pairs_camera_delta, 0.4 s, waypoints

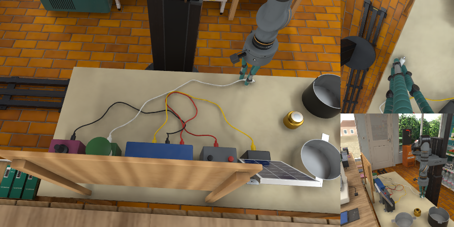R 295 -136 912, 4 44 90, 89 39 -23, 19. Base. Camera 776, 0 -44 -90

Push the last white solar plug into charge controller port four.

position x=+0 y=+0 z=+0 rotation rx=+0.0 ry=-0.9 rz=-1.8 grip=-19 | base forward=+0 left=+0 turn_left=+0.0
